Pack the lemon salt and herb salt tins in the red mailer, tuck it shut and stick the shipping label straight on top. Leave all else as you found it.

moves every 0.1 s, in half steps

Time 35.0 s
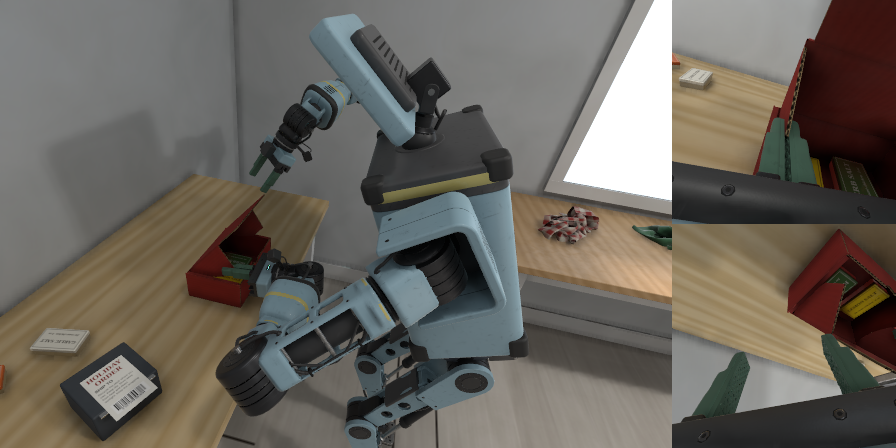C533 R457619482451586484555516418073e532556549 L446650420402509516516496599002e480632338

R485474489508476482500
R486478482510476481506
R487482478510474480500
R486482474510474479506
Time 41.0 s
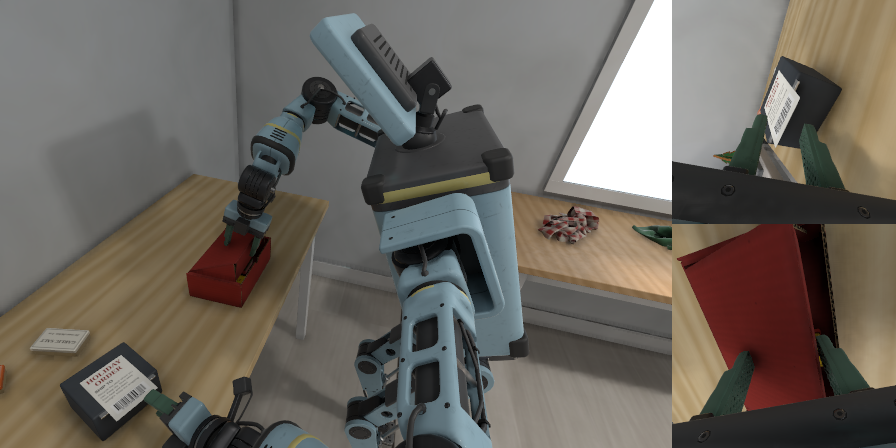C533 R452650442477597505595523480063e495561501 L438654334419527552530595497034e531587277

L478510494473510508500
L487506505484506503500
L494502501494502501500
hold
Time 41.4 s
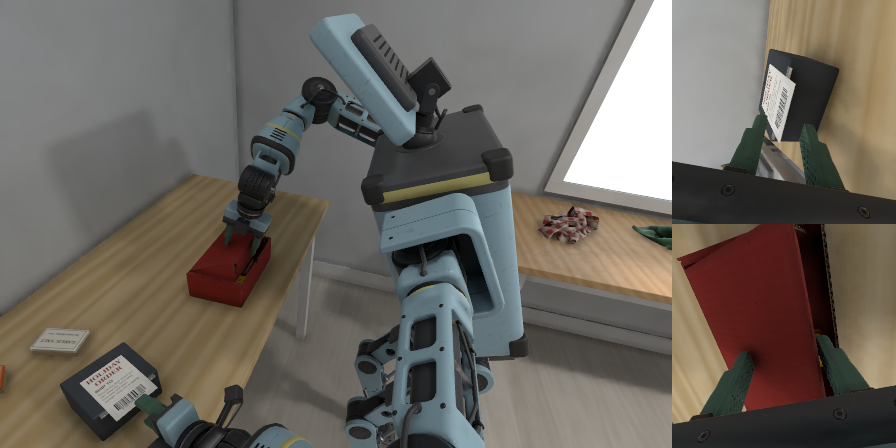C533 R452650442477597505595523480063e495561501 L435655333421531552526595483034e530587277

hold
R500500500500500500500 L500500502
hold
hold
hold
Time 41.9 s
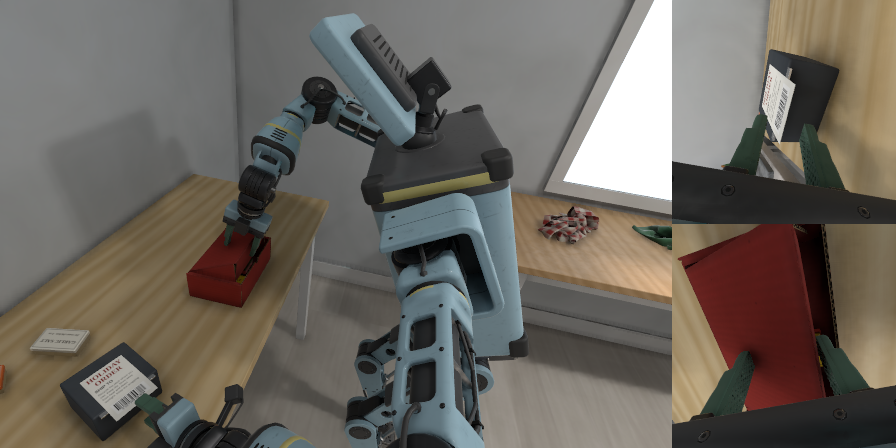C533 R452650442477597505595524480063e495561501 L435655334420531552526595483034e530587277

R504504499498500488523 L489502506
R508506498495500478540 L478504513
R514504497494502471532 L473506518
R518502496494500471500 L473508516
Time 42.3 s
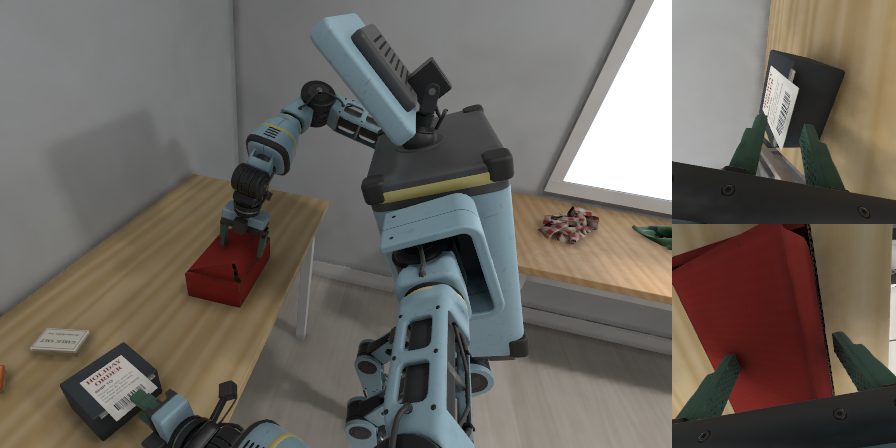C533 R454651442490599502597510479100e494564502 L431656336420531552526595483034e526589278

R514504497495500478500 L475508516
R510512500498500488500 L479506515
R508516500 L486504509
R506518501 L495500503
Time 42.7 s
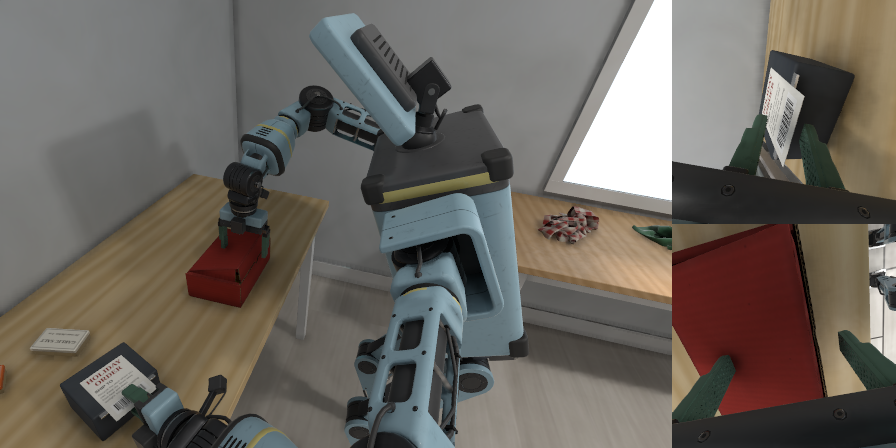C533 R456651441499600500598501479104e493567502 L427657339420531552526595483034e522592279

R504520501
R504520501 L502500500500500500466
R502518500
R500516502
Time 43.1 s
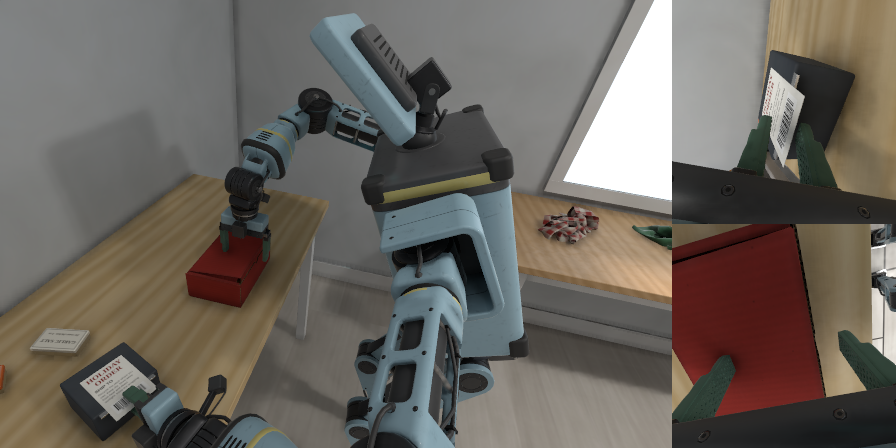C533 R456654441499600500598501479104e493569502 L427657339420531552526595483018e522592279

R500514502
R500512502
L500508500
hold
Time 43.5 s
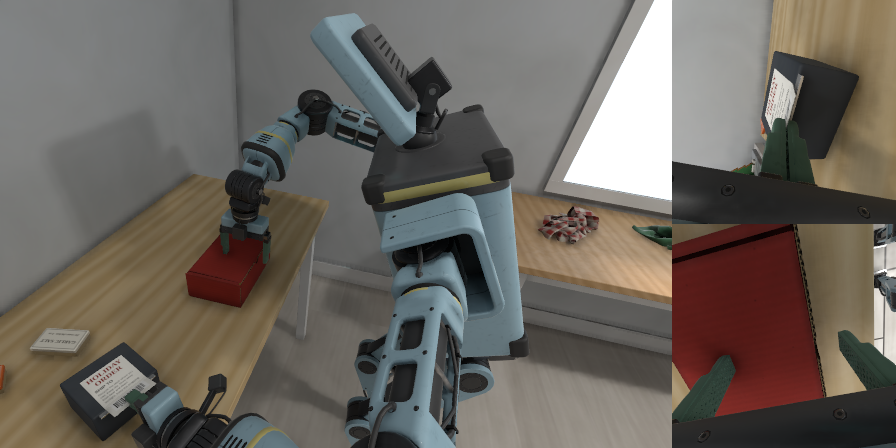C533 R456656441499600500598501479104e493570502 L426656339420530552525595484000e522592279

hold
R498486500 L502484500
R496466501502500498482 L504456499
R486452503 L508430500
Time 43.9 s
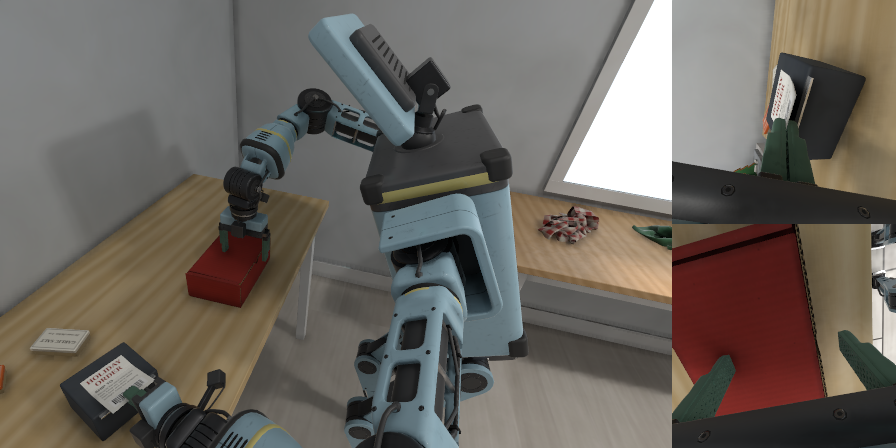C533 R456653441500600500598500479104e493568502 L426652339420531552526595483000e525590279

R477456505500500500460 L511426504
R475470505 L510448516500498500500
R478486505 L508478529500496500500
R480494504 L507492535500496500500
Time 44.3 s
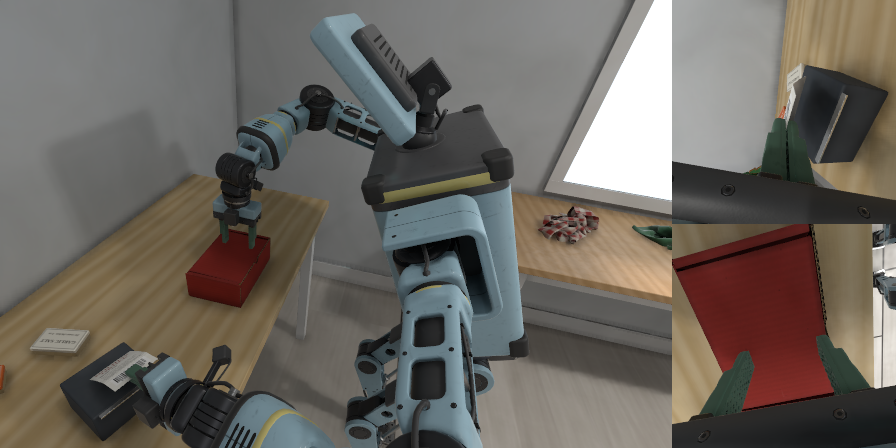C533 R452646442500600500598501479064e493567502 L428641341420531551526595483000e529586277

R484492503 L507494535500496500500
R484490503500500500479 L509494535500496500500
R478488503 L513494550502494502500
R468484505 L517498572502492502500
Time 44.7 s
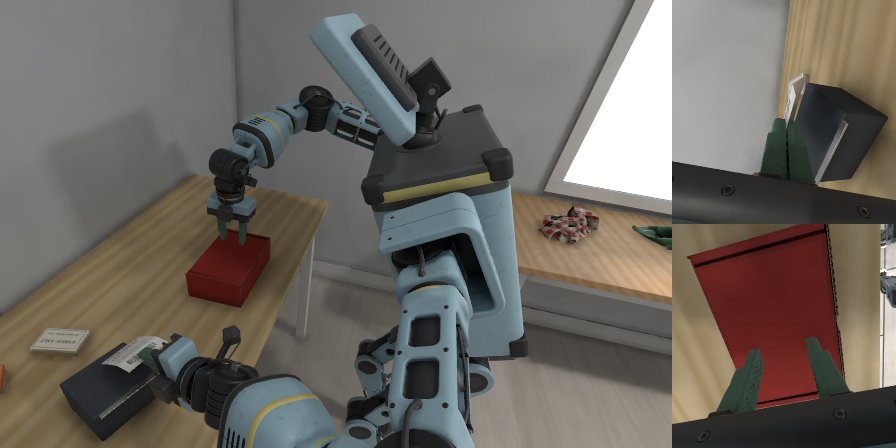C533 R448644443500600500598500480043e493567501 L430640349418531548526595484000e527587278

R465482507500500500478 L520500586500490500500
R461480508e496498480 L522502594498488498500
R459478509500500500471 L525500599498488500500e433560532
R459476509 L525500599500488500500e426568544
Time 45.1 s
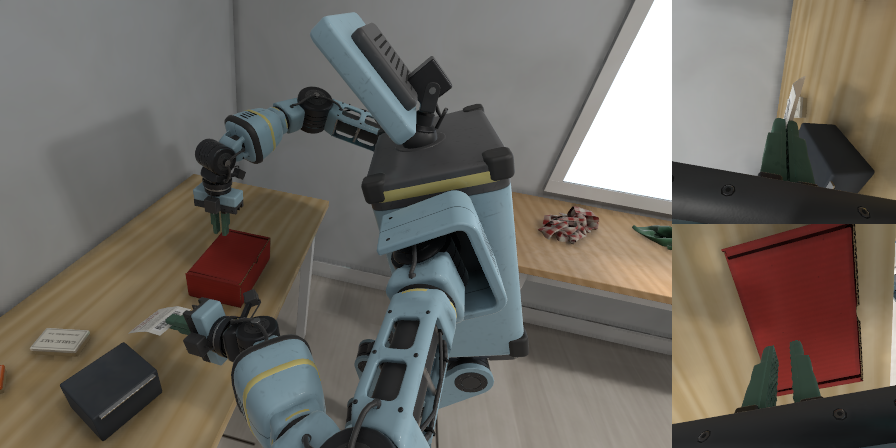C533 R438639445500600500598500479006e492567497 L435639370414531541527595486000e515597283

R469484507 L525502599502486500500
R482486502 L523496601500486500500
L525500601500488500500
L525498599500488500500
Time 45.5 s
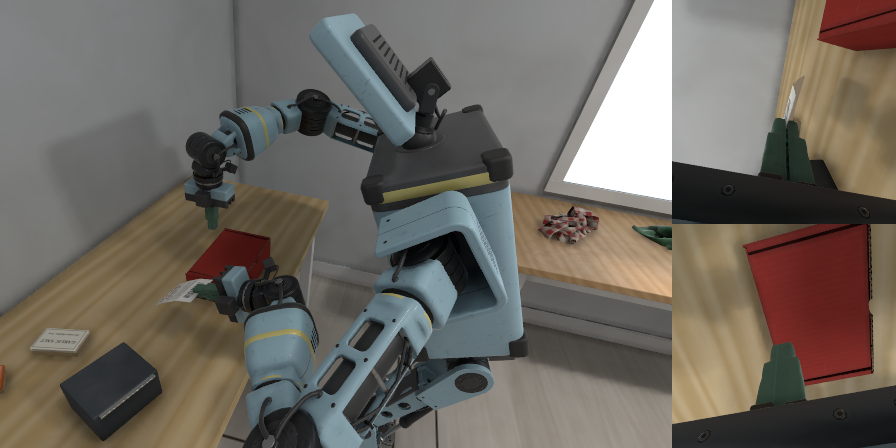C533 R434637445500600500598500480000e492568495 L441639392411531533529595489000e497613298

L525500599500486500500e429574617
L525500599500486500500e437566630
L526500603500488500500e449560637
L526502605500488500500e463554643
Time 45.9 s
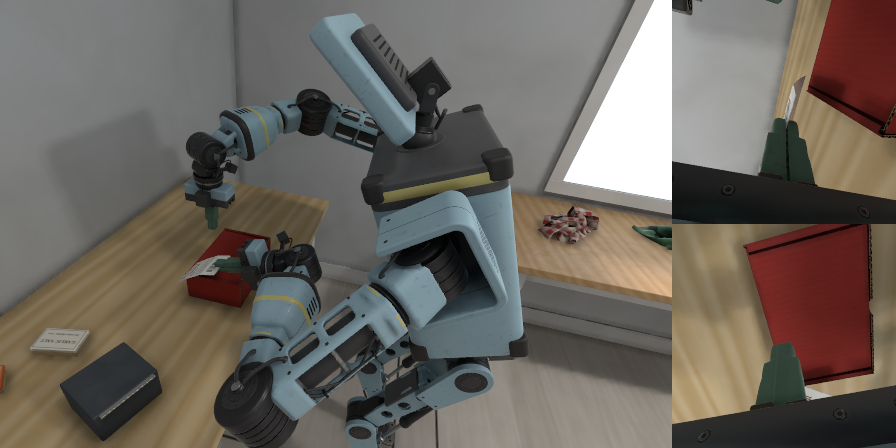C533 R434637445500600500598500479000e492568495 L446639411408531525530595492000e483628325

L524504603500490500500e476542638
R500500500 L523506601500494500500e488530625
L521508590
L517506572
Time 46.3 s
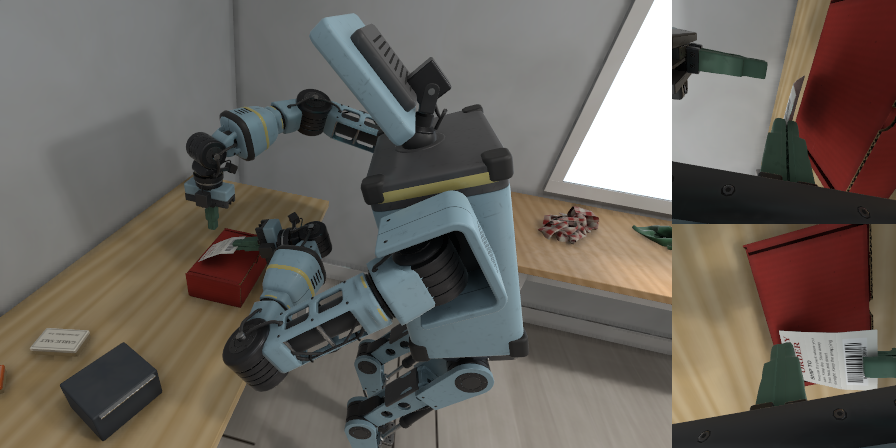C533 R434637445500600500598500479000e492568495 L451640435407531519530595493000e480635352

L511506551
R500500500 L505504523
hold
hold
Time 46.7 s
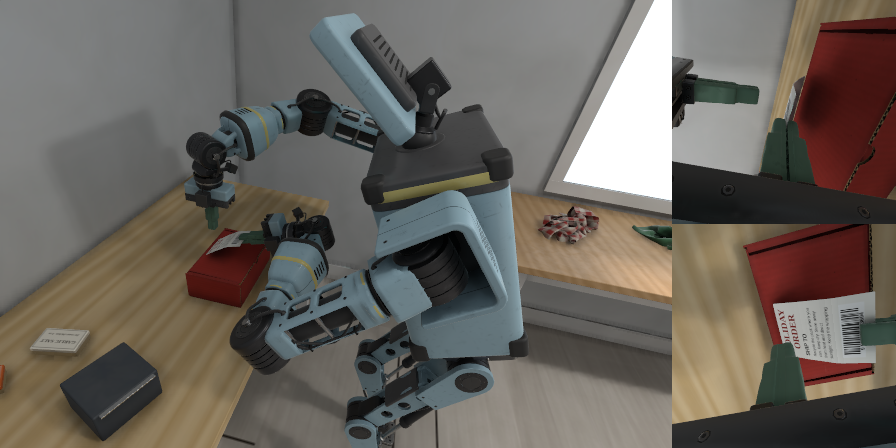C533 R434637445500600500598500479000e492568495 L453641442407531519531595493000e481637359

R502512500 L500514500
R504524499 L502530502
R504532499 L504534499500502500500
R504532499 L506532499
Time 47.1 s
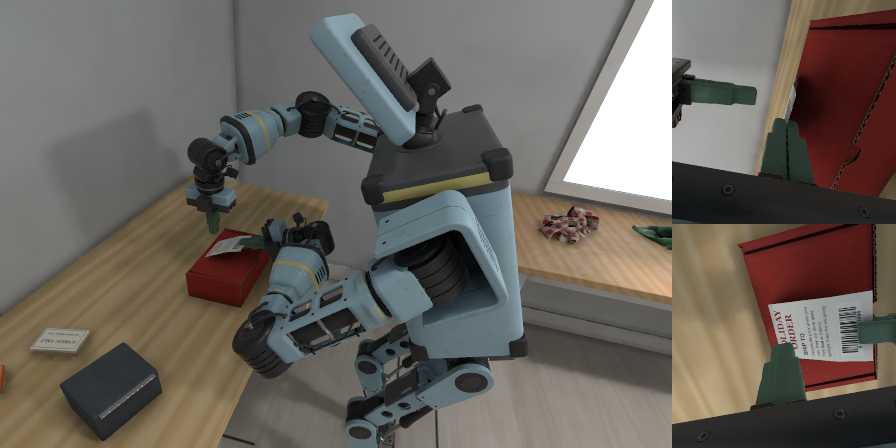C533 R435640445500600500598500479000e491570495 L453645442407531520531595494000e482639358

R504532499 L508532498e505508495
R504534501 L508528498e505506497
R502538500 L504516499
R500536500 L502506500
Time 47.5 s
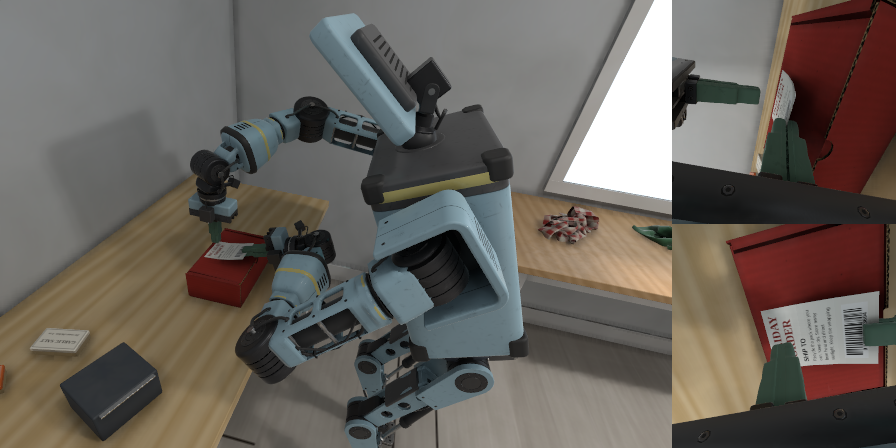C533 R436649445500600500598500479000e491574495 L454652442407531520530595493000e484640357

R500532500
R502528500
R502522500
R500518500
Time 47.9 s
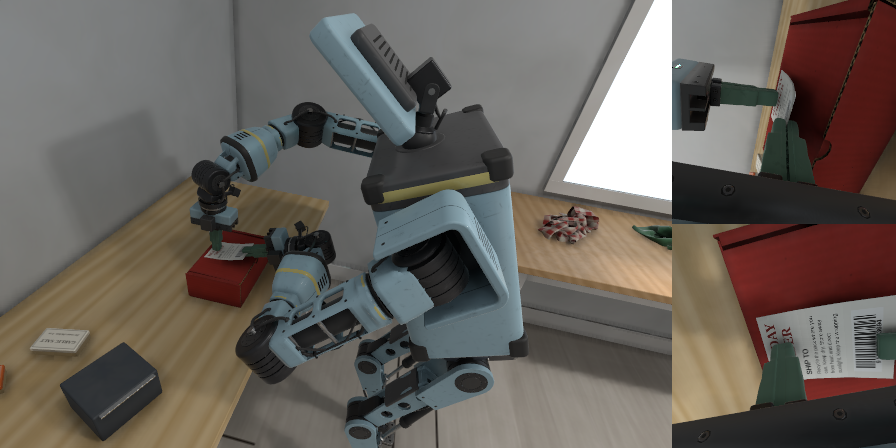C533 R436654445500600500598500479000e490577495 L455652442407531520530595493000e484640357

R500512500
R500506500
hold
hold
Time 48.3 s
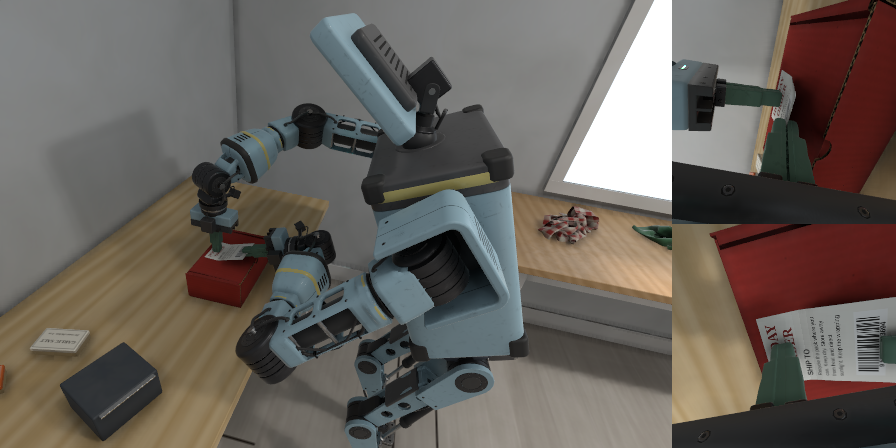C533 R436656445500600500598500479000e490578495 L455652442407531520530595493000e484640357

L500500498500500500513
hold
hold
L500500500
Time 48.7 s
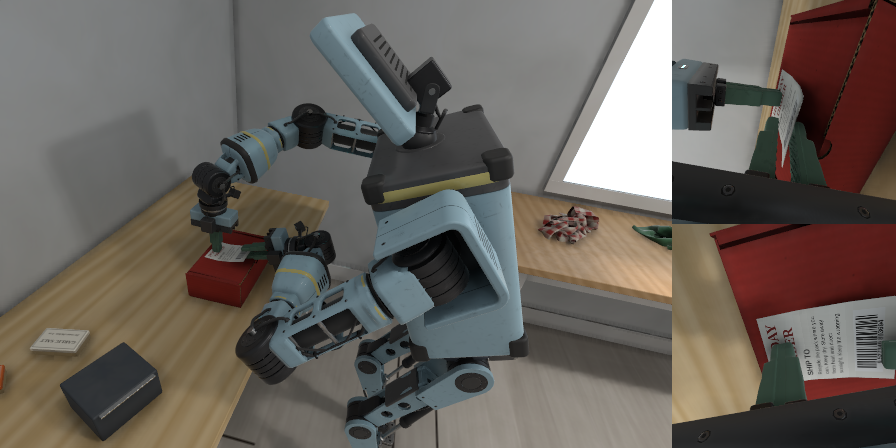C533 R436656445500600500598500479000e490578495 L454652441407531520530595493013e484640356

R500506500 L510498498
R500508500 L529498494
R500510500 L537496482500498500500
L526492466500494500503
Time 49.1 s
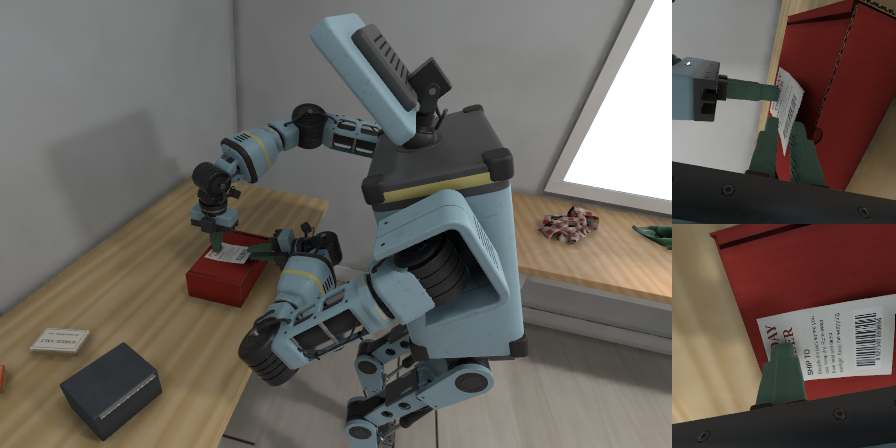C533 R436656445499600500598500479000e490578495 L460651440407531520531595493013e485642356

L508488449500490500506
L495486438500488500500e522518457
R502504500 L487484429500486500506e536530447
R506492499 L483486428500486500500e542530446
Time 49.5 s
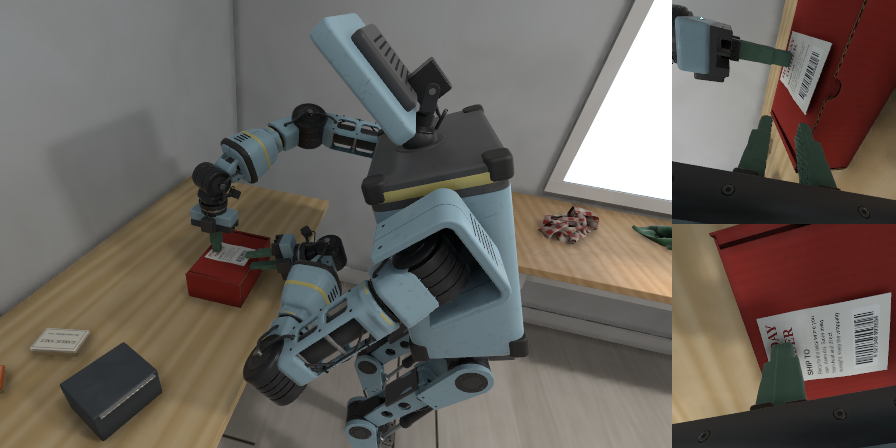C533 R436656445499600500598500479000e490578495 L460648427406532512531595496025e489645348

R523488495 L477486429500486502511e542526448
R547490490 L473488432500486502500e537518451
R553502489 L470492433500486500511e523502452
R533512493 L464494434500486500500e508488451
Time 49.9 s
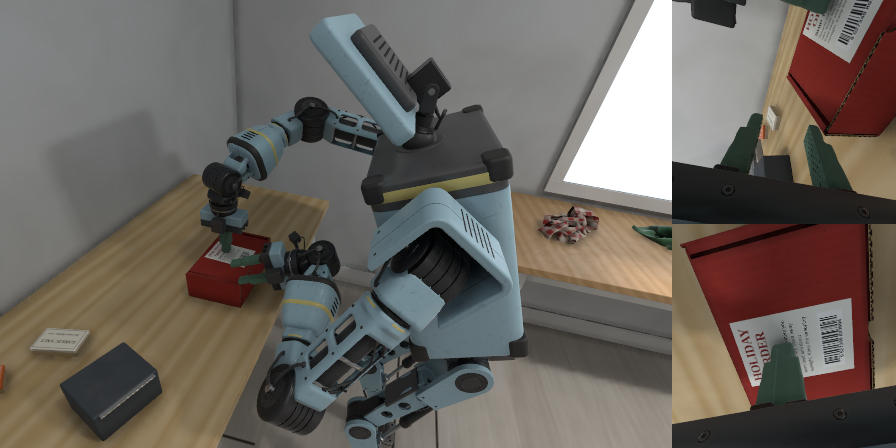C533 R444654443499600500598501479000e491574499 L454646412405531503531595499047e497649337

R512518498 L462496434500486502512e502482453
R502516500 L464496434500486500500e500480453
R500510500 L467494441500488500506
L474496452500490500500
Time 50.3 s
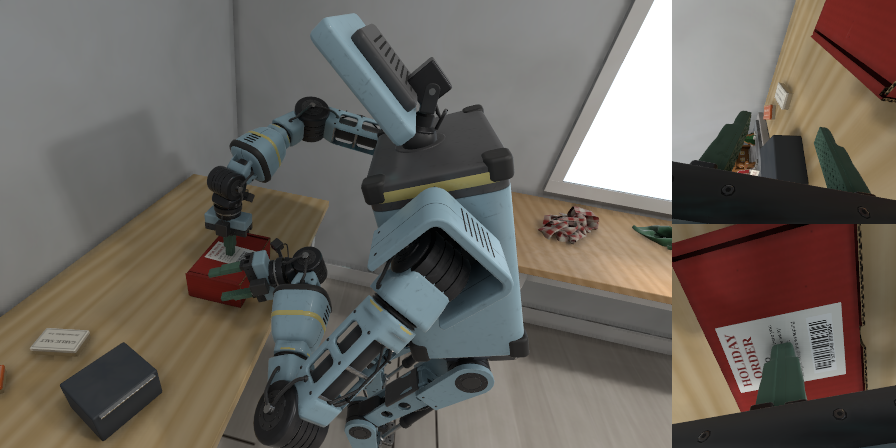C533 R445656443499600500598501479000e491574499 L447644398405531493531595502065e497645327

R502504500 L481498469500492500500
R506494499
R523488495e505476503
R547488490e508468511
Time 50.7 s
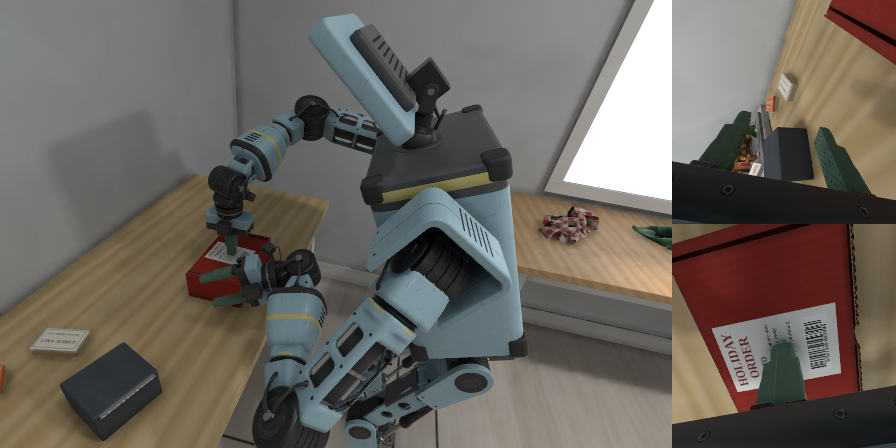C533 R447655443500600500598500479000e492572500 L444644394405531490531595503065e497644324

R549500490e507482513 L502500500
R531514493
R512518498
R502516500
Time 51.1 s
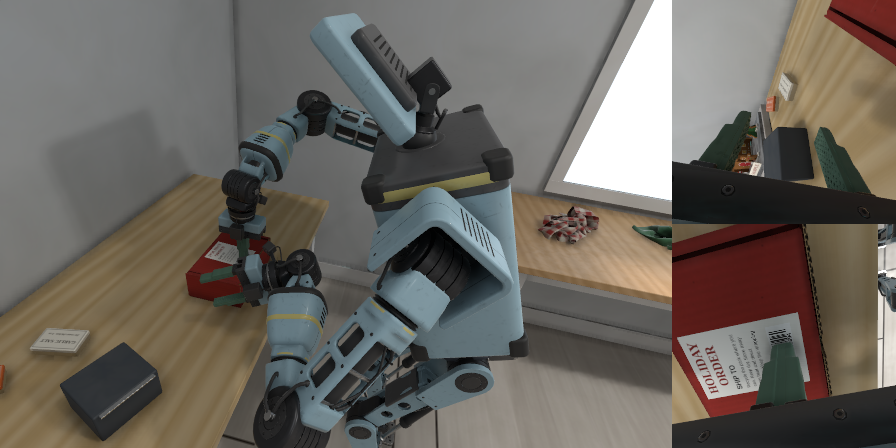C533 R455656441500600500598500479000e492570501 L444644394405531490531595503065e497643324

hold
hold
R500510500
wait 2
R500488500
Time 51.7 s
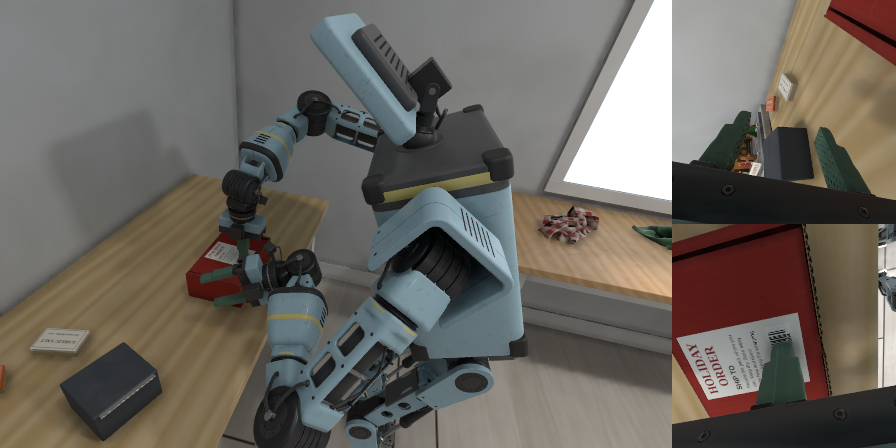C533 R455656441499600500598500479000e492570501 L445644394405531490531595503065e498643324

R498462502500500500514
R495436517500500500500
R496428540500500500536
R495434562
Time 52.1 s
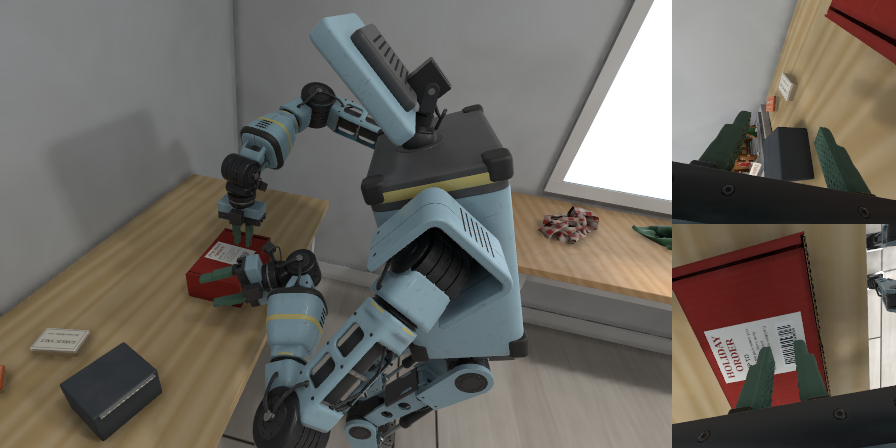C533 R454645445499600500598501479028e495564506 L444644394405531490531595504065e497643324

R490442580500500498537
R490448586e532474557
R489450584500500500526
R492458571
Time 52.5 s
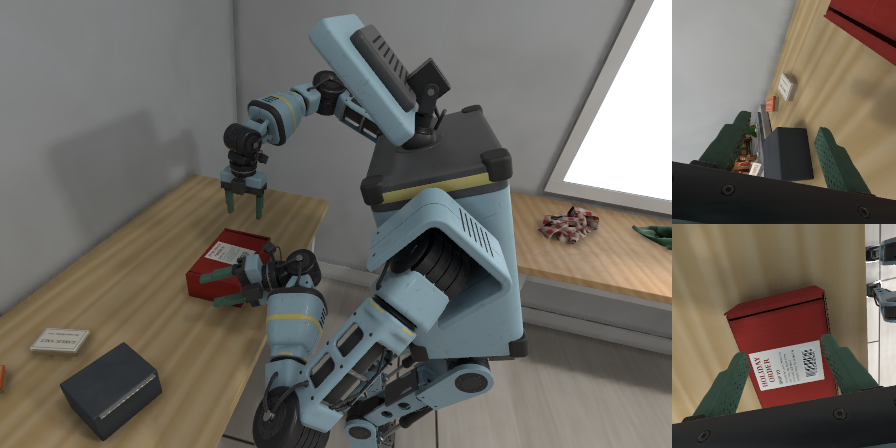C533 R452633463499600500598500480079e502559519 L444644394405531490531595503065e497644324

R495468552
R498484527502500498500
R498494509
hold
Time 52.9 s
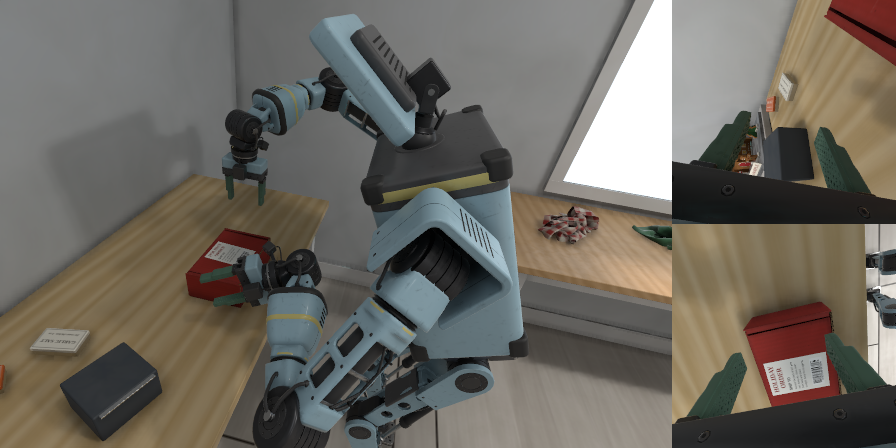C533 R451629470500600500598500480079e505557523 L444644394405531490531595503065e497644324

hold
hold
hold
hold
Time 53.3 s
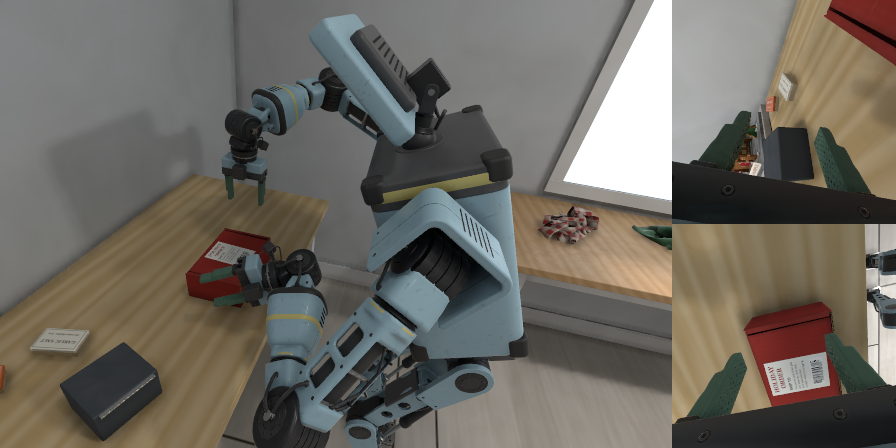C533 R451629470500600500598500480079e505557523 L444644394405531490531595503065e497644324

hold
hold
hold
hold
